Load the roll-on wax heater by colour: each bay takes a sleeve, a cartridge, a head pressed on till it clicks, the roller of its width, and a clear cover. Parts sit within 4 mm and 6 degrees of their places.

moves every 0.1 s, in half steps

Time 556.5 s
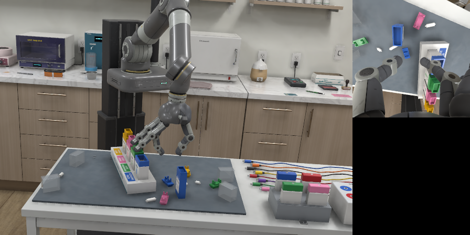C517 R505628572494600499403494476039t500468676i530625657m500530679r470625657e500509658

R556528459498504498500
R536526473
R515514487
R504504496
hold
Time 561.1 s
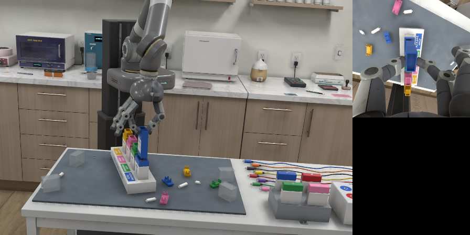C517 R478611578494600498405494469017t500478675i530594676m500518677r470598676e486494666

R500502500
R500504502498498502500
R500510504
R500518502
R498534500
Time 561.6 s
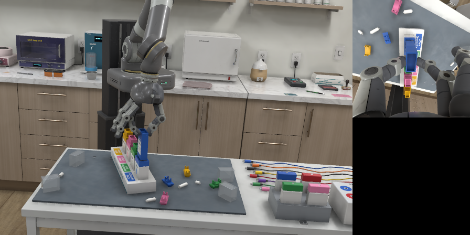C517 R478613579494600497405493468017t500478675i530594676m500518677r470598676e486494665

R498546500
R500564502
R502580502
R500580502
R500568502
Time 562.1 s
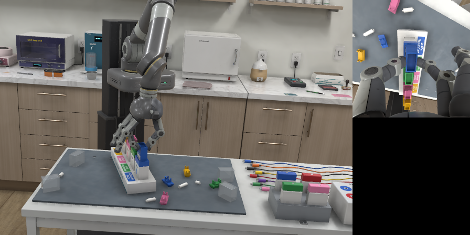C517 R478628578493600497406493468017t500479675i530594676m500519677r470598676e488500660

R500554502
R500540502
R500526502
hold
hold
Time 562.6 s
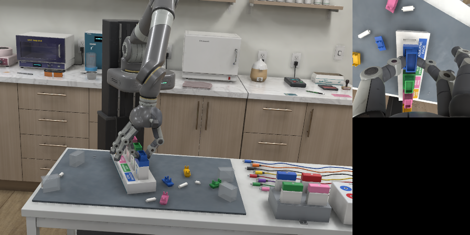C517 R478634578493600497406493468017t500479675i530594676m500519677r470598676e489503657

R500508502t500516494m500475489
R500502502t500499500m500499500
R500500502t500498500m500501500
R500498502t500497500m500502500
Rt500497500m500502500
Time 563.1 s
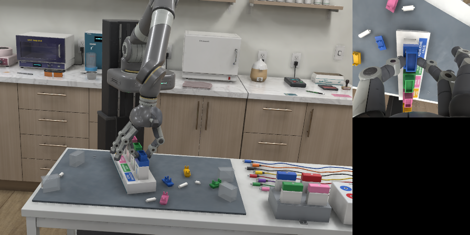C517 R478633578493600497406493468023t500476675i530594676m500522678r470598676e489503658

R500494500t500492500i500509496m500508500r500508496
R500476500t500483501i500519490m500518500r500516491
R504458502500496500500t500482501m500519500r500520487e489476517
R517446513500484500500i500516490r500516489
R530444523500472500500i500513490m500506500r500510492
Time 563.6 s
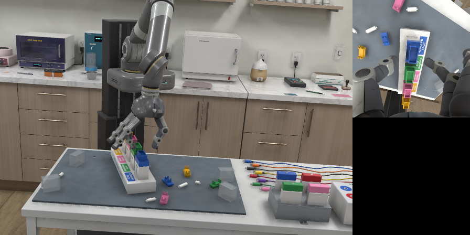C517 R480625580494600497407493463057t500459676i530613666m500540678r470615665e487498662

R545464532500460498500i500511491r500509493
R557492539502450498500r500506495
R559514541502448500500i500504497
R561524541502448500500r500502498
R561526541502448500500
